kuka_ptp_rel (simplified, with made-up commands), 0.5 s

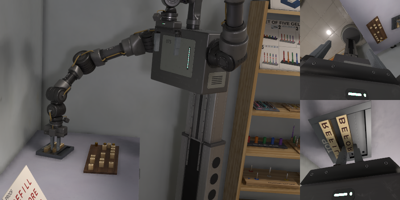R joints 61 45 -105 62 -49 -3 -108, 490 -472 785, 0 0 -100, -60 80 0, 21. L joints 153 20 -100 131 -54 51 -147, 299 104 1378, 0 0 -100, 0 -100 0, 110. Torso joints 888. Camera 1383 1297 1562, -63 -74 -24, -77 63 8

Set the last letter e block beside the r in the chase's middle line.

R: PTP_REL {A1 -0.01, A2 -0.12, A3 0.00, A4 -0.42, A5 -0.06, A6 0.53, A7 -0.18}
R: GRIP(35.7)
L: PTP_REL {A1 -0.02, A2 0.00, A3 -0.04, A4 -0.02, A5 -0.02, A6 -0.01, A7 -0.06}
